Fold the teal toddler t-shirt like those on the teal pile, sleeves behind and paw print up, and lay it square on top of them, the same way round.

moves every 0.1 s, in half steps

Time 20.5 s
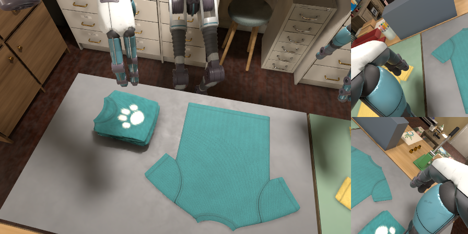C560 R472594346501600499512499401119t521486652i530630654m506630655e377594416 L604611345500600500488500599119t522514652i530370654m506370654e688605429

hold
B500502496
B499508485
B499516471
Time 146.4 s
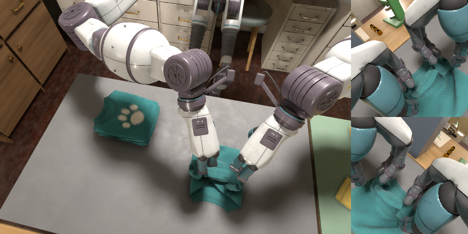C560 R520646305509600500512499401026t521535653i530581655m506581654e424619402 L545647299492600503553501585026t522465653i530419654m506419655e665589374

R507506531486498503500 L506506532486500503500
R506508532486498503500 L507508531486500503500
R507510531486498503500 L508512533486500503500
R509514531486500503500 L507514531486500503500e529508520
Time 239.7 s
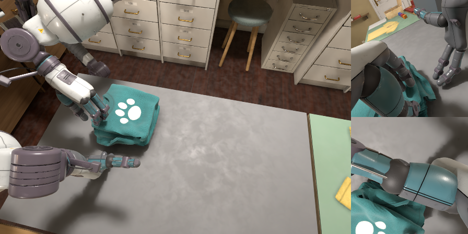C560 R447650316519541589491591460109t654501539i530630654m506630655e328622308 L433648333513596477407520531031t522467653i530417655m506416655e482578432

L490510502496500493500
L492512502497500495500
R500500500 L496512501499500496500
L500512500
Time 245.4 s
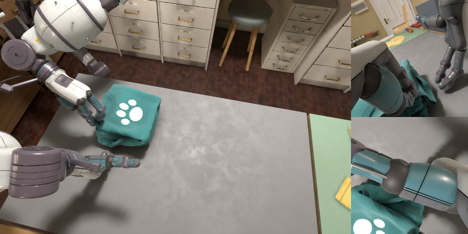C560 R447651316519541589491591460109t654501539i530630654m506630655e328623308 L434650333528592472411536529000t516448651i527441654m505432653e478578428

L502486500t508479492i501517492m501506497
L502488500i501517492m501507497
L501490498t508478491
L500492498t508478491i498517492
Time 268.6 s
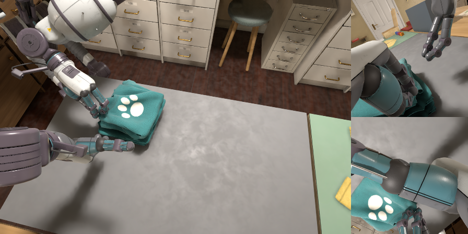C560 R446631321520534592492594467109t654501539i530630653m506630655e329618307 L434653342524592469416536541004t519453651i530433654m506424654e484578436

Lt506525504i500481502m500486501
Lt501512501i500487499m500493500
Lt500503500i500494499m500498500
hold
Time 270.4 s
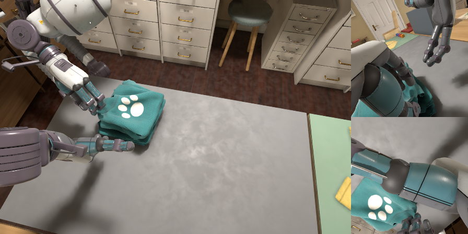C560 R446631321520534592492594467109t654501539i530630653m506630655e329617307 L431646343524592469416536541035t521469653i530415654m506414654e483574436

L503456514
L508458525e508470527
L514466542e518472539
L519472555e527476551
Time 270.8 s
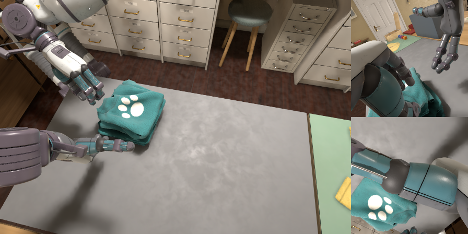C560 R446631321520534592492594467109t654501539i530630653m506630655e329617307 L432637348524592469416536541035t521469653i530415654m506414654e485569441

L527482570e533484562
L532490581e538490571
L535496584e539494577
L534498580e534500574
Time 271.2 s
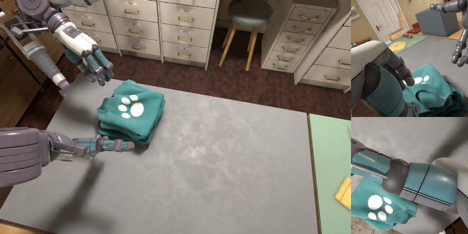C560 R446631321520534592492594467109t654501539i530630653m506630655e329617307 L437635362524592468416536541035t521469653i530415654m506414654e493566456

L530500573e529498569
L526502564e523498562
L517500543
L507502521
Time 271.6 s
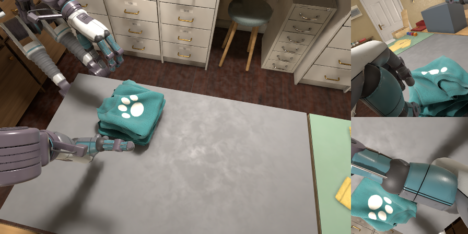C560 R446631321520534592492594467109t654501539i530630653m506630655e329617307 L443635377524592468416536541035t521469653i530415654m506414654e498566469

hold
hold
L500500498
L512504499501500504500t500504500i500496500m500497500
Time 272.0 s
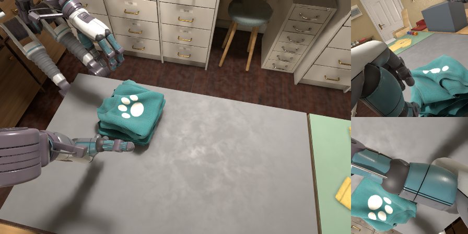C560 R446631321520534592492594467109t654501539i530630653m506630655e329617307 L444635378524592469416536541035t521469653i530415654m506414654e498566470

L535512500500500510500t500507500i500492500m500493500
L552518502500498516500t500510500i500489500m500490500
L559520504498498519500t500511500i500489500m500489500e527530578
L558518503498498519500t500511500i500489500m500489500e525530578
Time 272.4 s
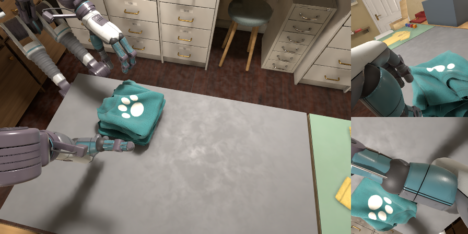C560 R446631321520534592492594467109t654501539i530630653m506630655e329617307 L453638378515594469412527540055t521479653i530404654m506404654e503572482

L556518501498498519500t500510500i500491500m500491500e523530577
L554520502499498521500e517530572
L556520501498498519500
L556520501498498519500
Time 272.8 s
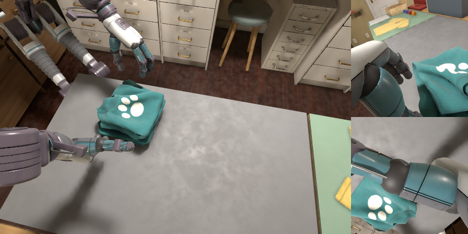C560 R446631321520534592492594467109t654501539i530630653m506630655e329617307 L462642378503595469409516539072t521488653i530396654m506396654e507578496

L556520503500498518500
L556520503500498518500
L556520501498498519500e505524554
L545522499497498515500e503516536
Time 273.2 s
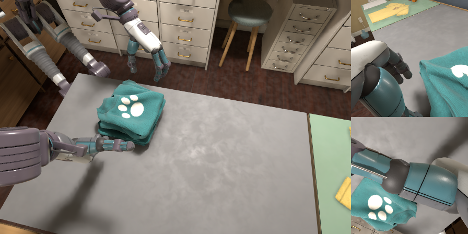C560 R446631321520534592492594467109t654501539i530630653m506630655e329617307 L474646379491595470407503538073t521489653i530396654m506395654e509584508

L522526499
L503528497
L497528497
L498530499
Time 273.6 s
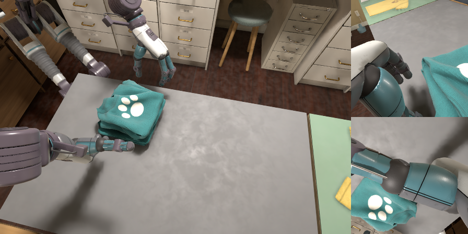C560 R446631321520534592492594467109t654501539i530630653m506630655e329617307 L478652378486594469407499537073t521489653i530396654m506395654e509588509

L500530498
L500530498
L499528496e500508490
L500524498
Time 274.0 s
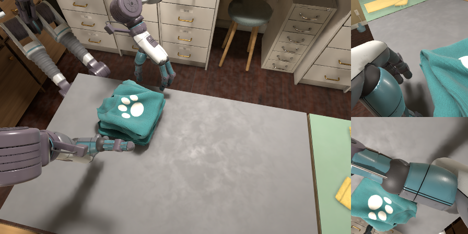C560 R446631321520534592492594467109t654501539i530630653m506630655e329617307 L478659378487594469407499537073t521489653i530396654m506395654e509591508

hold
hold
hold
hold
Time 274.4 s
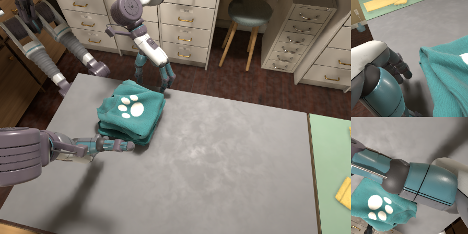C560 R446631321520534592492594467109t654501539i530630654m506630655e329616307 L478660378487594469407499537073t521489653i530396654m506395654e509591507

L499500496
L496500493
L496500491
L495500489500498502500
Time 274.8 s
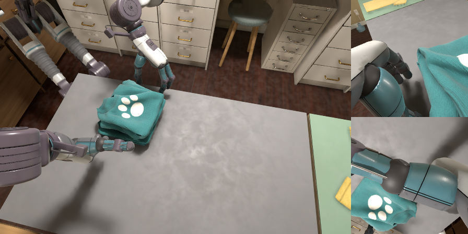C560 R446631321520534592492594467109t654501539i530630653m506630655e329616307 L477660376487594469407499537073t521489653i530396654m506395654e509591506

L495500489
L495500489500500500500
L495500489
L495500489
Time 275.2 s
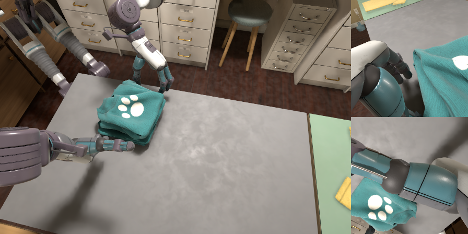C560 R446631321520534592492594467109t654501539i530630653m506630655e329616307 L476660374486594469407499536073t521489653i530396654m506395654e509592503

L496500491
L496500493
L494500493500498500500
L490500494500496500500
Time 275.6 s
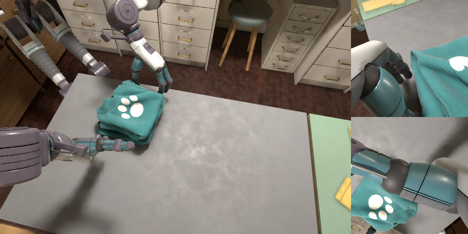C560 R446631321520534592492594467109t654501539i530630653m506630655e329616307 L475660372487594469407499536073t521489653i530395654m506395654e509592501

L488500495500494500500
L488500495500494500500
L488500495500496500500e498492482
L490500494500496500500t501500500
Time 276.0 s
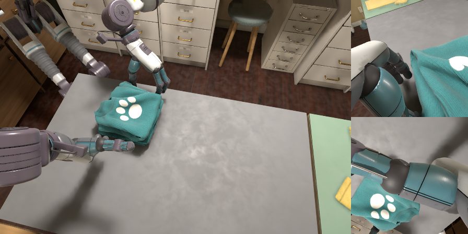C560 R446631321520534592492594467109t654501539i530630653m506630655e329616307 L473660371488594468405499532073t521489653i530395654m506395654e509591497

L490500494500494500500
L490502494
L493500496500498500500
L498500499500498500500
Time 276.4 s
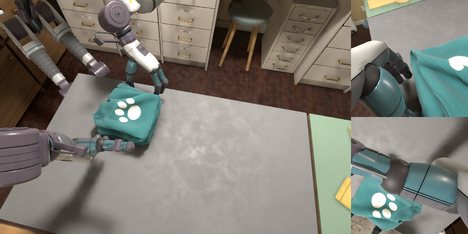C560 R446631321520534592492594467109t654501539i530630653m506630655e329616307 L471660370488594468405498530073t521489653i530395654m506395654e509591494

hold
hold
L498500499
L493502498502498500500
L489502496501496498500
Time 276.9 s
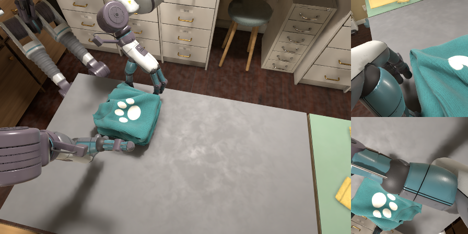C560 R446631321520534592492594467109t654501539i530630654m506630655e329616307 L470660370489594468404498529073t521488653i530395654m506395654e509591493

L488502495500496498500
L488500495500496500500t500501500
L490500494500496500500
L490500494500496500500
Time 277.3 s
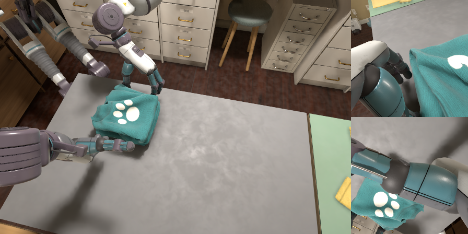C560 R446631321520534592492594467109t654501539i530630653m506630655e329616307 L468660369490594467403499526073t521489653i530395654m506395654e508591489

L491500496
L491500496500498500500
L493500498500498500500
L497500497i499500501
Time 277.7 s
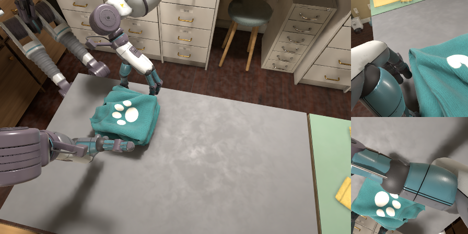C560 R446631321520534592492594467109t654501539i530630654m506630655e329616307 L466660368491594467403499524074t521489653i530395654m506395654e508592487

L500500498
hold
hold
L502500510t500497500m500502500e499494506
L505500519t500494500i501504499m500505500e503494520
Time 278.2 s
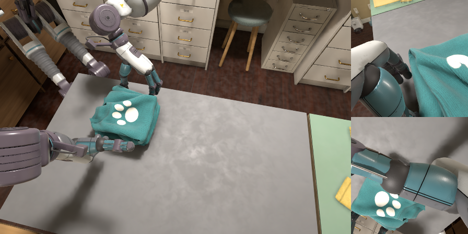C560 R446631321520534592492594467109t654501539i530630653m506630655e329616307 L466660369491594467403499524073t521489653i529395655m506396654e508591487

L506498523t500491500i501507499m500509500e501496520
L503496522t500489500i500510499m500510500
L502496518t500489500i500510500m500511500
L502494516502500500500t500490500i500511500m500511500
